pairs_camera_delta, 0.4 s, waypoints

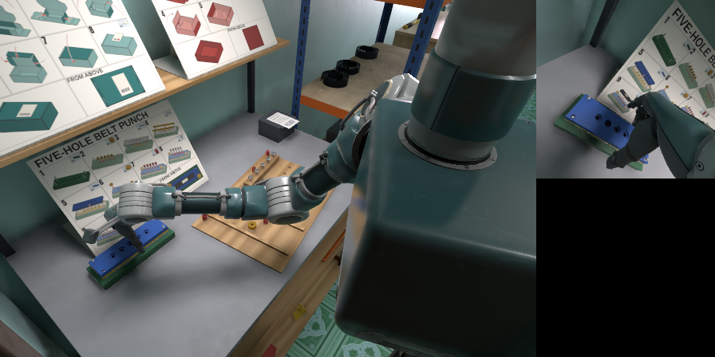R -367 152 810, -4 72 69, -78 -45 43, 70, tips 15 -11 123, 15 104 124, 6 44 75, -10 40 66, -21 39 59. Base. Camera 736, 3 -75 -66

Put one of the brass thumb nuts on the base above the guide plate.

position x=+69 y=-26 z=+7 rotation rx=-0.5 ry=+0.1 rz=-0.1 grip=-32 thumb thumb_x=+0 thumb_y=+25 thumb_z=+1 index index_x=+0 index_y=-17 index_z=+1 middle middle_x=+0 middle_y=+0 middle_z=+0 little little_x=+0 little_y=+0 little_z=-1 | base forward=+0 left=+0 turn_left=+0.0
